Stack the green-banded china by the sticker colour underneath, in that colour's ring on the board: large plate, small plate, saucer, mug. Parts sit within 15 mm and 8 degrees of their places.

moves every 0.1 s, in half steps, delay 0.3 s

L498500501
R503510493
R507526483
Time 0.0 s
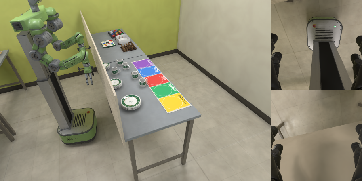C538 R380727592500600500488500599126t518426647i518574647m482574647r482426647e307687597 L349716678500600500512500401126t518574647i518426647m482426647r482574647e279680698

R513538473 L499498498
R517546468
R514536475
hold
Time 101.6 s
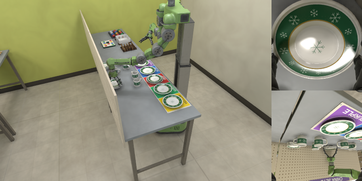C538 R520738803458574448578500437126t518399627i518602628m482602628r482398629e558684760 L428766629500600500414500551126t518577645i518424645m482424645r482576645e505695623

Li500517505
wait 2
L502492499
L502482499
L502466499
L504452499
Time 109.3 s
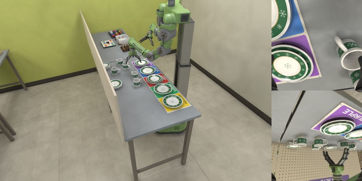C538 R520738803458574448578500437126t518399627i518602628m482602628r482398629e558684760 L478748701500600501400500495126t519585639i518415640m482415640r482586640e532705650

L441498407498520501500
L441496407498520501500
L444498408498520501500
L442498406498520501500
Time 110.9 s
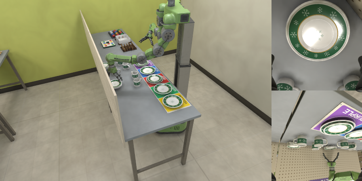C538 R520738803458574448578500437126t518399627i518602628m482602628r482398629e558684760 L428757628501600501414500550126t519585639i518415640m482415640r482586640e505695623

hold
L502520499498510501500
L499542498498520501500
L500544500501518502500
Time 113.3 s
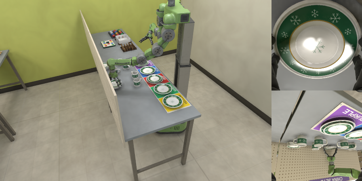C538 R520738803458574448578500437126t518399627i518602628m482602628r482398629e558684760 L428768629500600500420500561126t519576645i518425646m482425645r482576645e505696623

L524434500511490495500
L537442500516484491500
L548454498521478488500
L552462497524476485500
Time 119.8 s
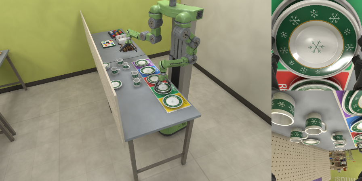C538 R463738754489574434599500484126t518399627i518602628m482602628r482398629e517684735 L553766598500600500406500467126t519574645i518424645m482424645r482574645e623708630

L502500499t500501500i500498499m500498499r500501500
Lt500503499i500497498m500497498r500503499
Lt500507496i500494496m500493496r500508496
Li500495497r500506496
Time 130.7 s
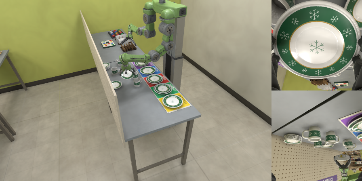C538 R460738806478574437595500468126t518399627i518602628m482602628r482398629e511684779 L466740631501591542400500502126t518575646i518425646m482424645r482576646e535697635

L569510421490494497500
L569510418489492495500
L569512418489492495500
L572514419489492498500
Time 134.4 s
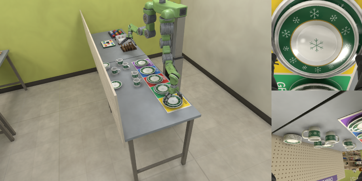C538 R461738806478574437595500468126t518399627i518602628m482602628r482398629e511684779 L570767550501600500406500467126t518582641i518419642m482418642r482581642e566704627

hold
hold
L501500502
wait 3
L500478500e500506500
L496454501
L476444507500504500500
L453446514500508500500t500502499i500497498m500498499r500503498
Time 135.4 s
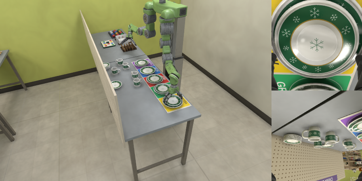C538 R461738806478574437595500468126t518399627i518602628m482602628r482398629e511684779 L570767551501600500406501467126t518582641i518419642m482418642r482581642e566704627

L426468524501512502500t500503498i500496497m500497498r500504497
L408492529503514500500
L400506532503516500500i500498499
L398506533501516502500
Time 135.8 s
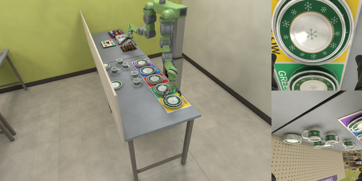C538 R461738806478574437595500468126t518399627i518602628m482602628r482398629e511684779 L563755553501600499404500470126t518584641i518417641m482417641r482583642e564702630

L400506532501516502500
L400506532501516502500
L400506532500516503500
L400506532500516503500
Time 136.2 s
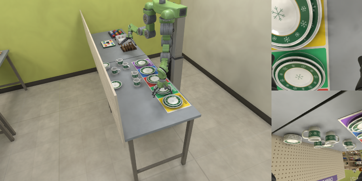C538 R461738806478574437595500468126t518399627i518602628m482602628r482398629e511684779 L544756559501600500402501480126t518585640i518415640m482415640r482585640e561703633

L400504532501516502500
L401504537501516502500
L403506540500516503500
L404506542500518503500
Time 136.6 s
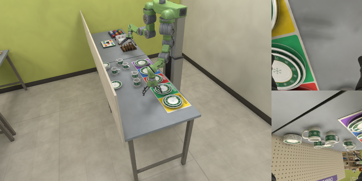C538 R461738806478574437595500468126t518399627i518602628m482602628r482398629e511684779 L522757566501600500400501492126t518585639i518415640m482415640r482585640e557704634

L405504543502518503500
L409504548502516503500
L410504552500516503500
L412504556500516503500
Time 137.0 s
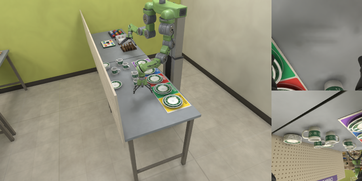C538 R461738806478574437595500468126t518399627i518602628m482602628r482398629e511684779 L498758576501600500400501507126t518585639i518415640m482415640r482585640e549704632

L413504557501516502500
L414504559501516502500
L417504562501516502500
L419504565501516502500
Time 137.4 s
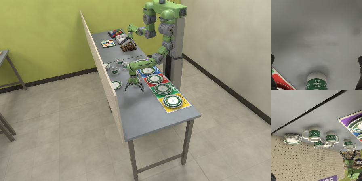C538 R461738806478574437595500468126t518399627i518602628m482602628r482398629e511684779 L478760588501600500402501519126t518585639i518415640m482415640r482585640e540703632

L419502565500516503500
L419502565501516504500
L421504564502516503500
L421504564501516502500
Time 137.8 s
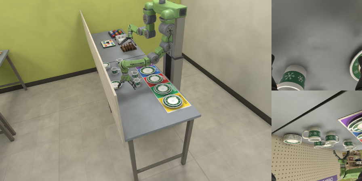C538 R461738806478574437595500468126t518399627i518602628m482602628r482398629e511684779 L462761601501600500404501529126t518585639i518415640m482415640r482585640e531702633

L419504563501516502500
L423502560500516503500
L434502552500514503500
L449500542501510502500
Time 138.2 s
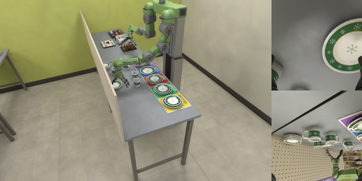C538 R461738806478574437595500468126t518399627i518602628m482602628r482398629e511684778 L444762616501600500409501541126t518585639i518415640m482415640r482585640e518698635

L472498523502506503500
L492498506
hold
hold
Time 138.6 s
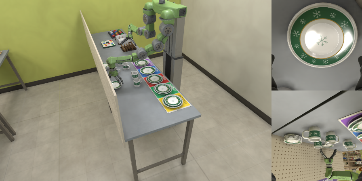C538 R460738806478574437595500468126t518399627i518602628m482602628r482398629e511684778 L429763628501600500413501550126t518585639i518415640m482415640r482585640e504690639

hold
hold
L504522499500488500500
L506544498497476500500
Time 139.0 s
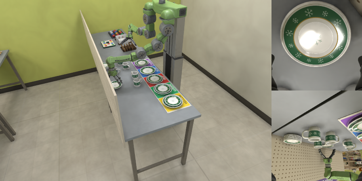C538 R461738806478574437595500468126t518399627i518602628m482602628r482398629e511684778 L428763629500600500414500551126t518585639i518415640m482415640r482585640e504690639

L506544498497478500500
L503532498500486500500
L503516498
L503504498501498502500
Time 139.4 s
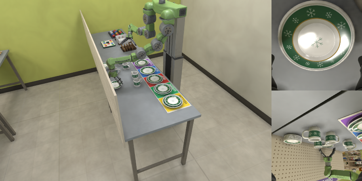C538 R461738806478574437595500468126t518399627i518602628m482602628r482398629e511684778 L428768629500600500410500543126t518585639i518415640m482415640r482585640e503691639

hold
Lt500497502i500503502m500502501r500498501
Lt500491506i500509506m500508505r500492505
Lt500488507i500512507m500511507r500489507
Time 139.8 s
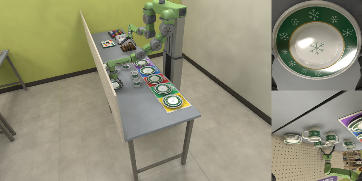C538 R461738806478574437595500468126t518399627i518602628m482602628r482398629e511684778 L428772628500600500407500537126t518585639i518415640m482415640r482585640e502691639

Lt500489505i500513505m500511506r500490506
Lt500492502i500514502m500512503r500489503
Lt500503498i500504502m500504502r500497501
Lt500498501i500510505m500510504r500490504
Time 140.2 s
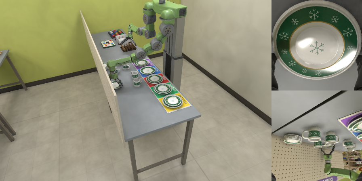C538 R461738806478574437595500468126t518399627i518602628m482602628r482398629e511684778 L428772628500600500407500537126t518576645i518423645m482422645r482578645e503691639

Lt500492503i500517506m500516506r500482506
Lt500489504i500519506m500518506r500480507
Li500518505m500517505r500480506
hold
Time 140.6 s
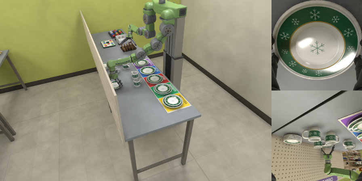C538 R461738806478574437595500468126t518399627i518602628m482602628r482398629e511684778 L428772628500600500407500537126t519577644i518425646m482424645r482577645e503691639

hold
L503492500
L503482500
L502464499
L507452500
L519440509503498500500
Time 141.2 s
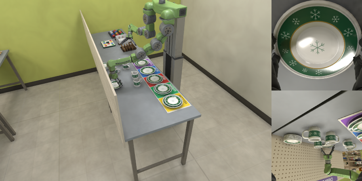C538 R460738806478574437595500468126t518399627i518602628m482602628r482398629e511684778 L428770628500600500407500537126t519576645i518426646m482425646r482577645e503691639

L534438520507494500500
L554448535513492501500
L574460548517490500500
L586468554522488499500
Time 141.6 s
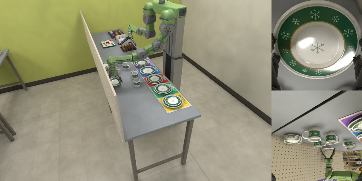C538 R460738806478574437595500468126t518399627i518602628m482602628r482398629e511684778 L430761630500600501407499536126t519576645i518426646m482425646r482577645e506692640

L587470556523486498500
L588470557522486496500
L588470557522488496500t499489503i500517505m500515505
L588472557522488496500
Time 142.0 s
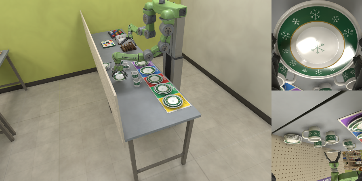C538 R461738806478574437595500468126t518399627i518602628m482602628r482398629e511684778 L448751642498599516404493526126t519576645i518426646m482425646r482577645e525700642

L588472557524488495500
L584474555521488495500
L577476548519490496500
L565478542518492494500
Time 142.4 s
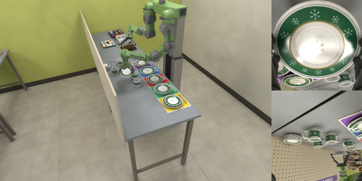C538 R461738806478574437595500468126t518399627i518602628m482602628r482398629e511684778 L467745655497595531402492516126t519575645i518426646m482424646r482576645e543704645

L554484535515494494500
L532490521510496497500
hold
hold
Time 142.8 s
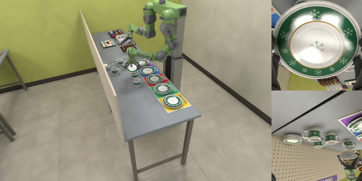C538 R461738806478574437595500468126t518399627i518602628m482602628r482398629e511684778 L480740664497591542401493508126t519575645i518426646m482424646r482576645e556706647

hold
L522508514492494496500
L547518531485488493500
L565524542481482491500
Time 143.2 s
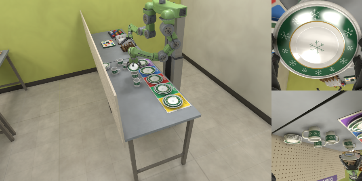C538 R461738806478574437595500468126t518399627i518602628m482602628r482398629e511684778 L482740665497590543401493507126t518575645i518426646m482424646r482576645e557706647

L572526549479480491500
L577530553476478490500
L578532554474476491500
L577532556475476493500
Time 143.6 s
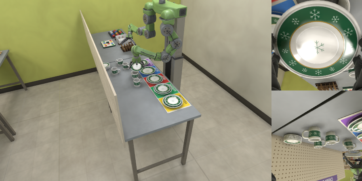C538 R461738806478574437595500468126t518399627i518602628m482602628r482398629e511684778 L492744672498595532400498497126t519575645i518426646m482424646r482576645e565708648

L576534554475476493500t499488504i501517505
L571538550478478494500
L563544543482480496500
L543552529489486498500
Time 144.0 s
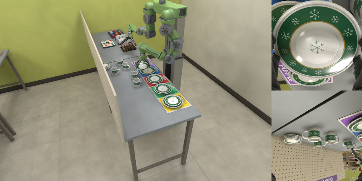C538 R461738806478574437595500468126t518399627i518602628m482602628r482398629e511684778 L510753685499599510403501477126t518575645i518426646m482424646r482576645e576710642

L522554514496494498500
L508544504499498498500
L503530500t500491503i500513504m500511504r500486505
L502516499t500497501i500504502m500504502r500495502
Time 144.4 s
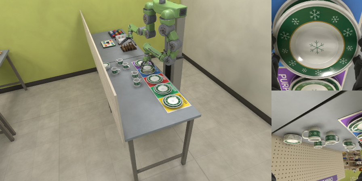C538 R461738806478574437595500468126t518399627i518602628m482602628r482398629e511684778 L519762691500600500405500467126t518575645i518426646m482424646r482576645e575713639

Lt500501500i500499500m500499500r500501500
Lt500502500i500499500m500499499r500502499
Lt500502499i500499499m500499499r500502498
Lt500502499i500498499m500498498r500503498
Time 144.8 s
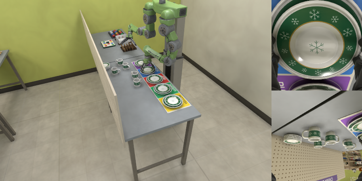C538 R461738806478574437595500468126t518399627i518602628m482602628r482398629e511684778 L520768692500600499406500467126t519575645i518424646m482423645r482576645e575714638

Lt500507496i500494496m500495497r500506496
Li500493495
Lt500503498r500503499
Li500498499r500500501
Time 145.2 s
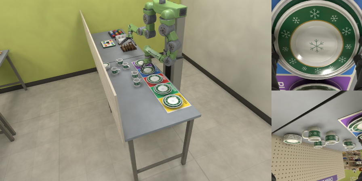C538 R461738806478574437595500468126t518399627i518602628m482602628r482398629e511684778 L520768692500600500406500467126t519579644i518422644m482421643r482580643e575714638

Li500500501r500499501
Li500501501
hold
hold
R495500496502502499500 L502474499
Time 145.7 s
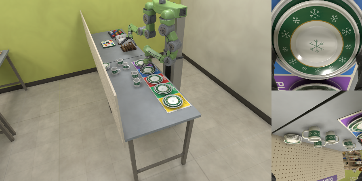C538 R461738806478574437595500468126t518399627i518602628m482602628r482398629e511684778 L520768692500600500406500467126t519583641i518417642m482418642r482582642e575714638

R488500494504504495500 L499450496
R486502490505504494500e494504492 L488440477502498503500e498490504
R483502490505506494500e494504492 L475442451503494505500t500502499i500497498m500497498r500503498
R480502490505506494500 L460460428505492507500t500508494i500492494m500492494r500509493
R479502491507506493500 L449480411506490508500t500513490i500486491m500486491r500514491
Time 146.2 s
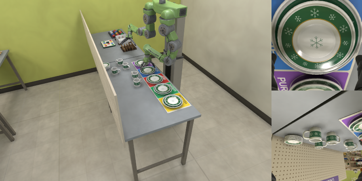C538 R459738806479576438594498466126t518399627i518602628m482602628r482398629e510685777 L519761691500600500406500467126t519583642i518418642m482418642r482582642e575713639

R475504489509508491500 L447490405505488511500t500516487i500483488m500483488r500518488
R473504490509510491500 L444490405505488511500t500511491
R472504488509510491500 L444490405505488511500i500493495m500493495
R469504488510510490500t500503502i500497502m500497502r500503502 L443492403505488511500
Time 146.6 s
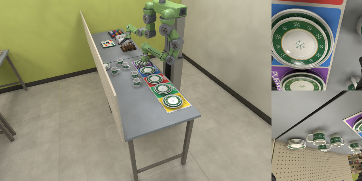C538 R454740804481580443592495462126t518399627i518602628m482602628r482398629e509687775 L510753675495600505408497461126t519593634i518407635m482407635r482593635e581711641

R467504484512510489500t500508507i500490506m500490506r500510506 L444492402507488513500
R466504483512512489500t500512510i500487508m500487508r500513508 L446490401508490511500
R467506484511512492500t500512509i500487508m500487508r500513508 L451490400507488510500
R467506484511512492500t500512509i500488508m500488508r500512508 L457490398507488510500
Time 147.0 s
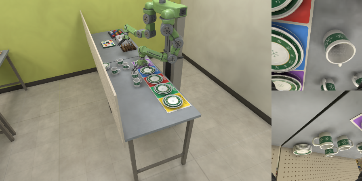C538 R448741802483584449589491455126t518400628i518602629m482602629r482399629e507690773 L499751657488599509412493453126t519601627i518399629m482398629r482602629e580711647

R467504484510512490500t500511507i500488508m500488508r500512508 L466488394508488511500
R467504484510512490500t500510506i500489507m500489507r500511507 L476488391508488511500
R468506486511512492500t500509504i500489505m500489505r500511505 L492488390508486511500
R468506486513512493500t500507503i500496503m500496503r500504503 L510488390510486510500
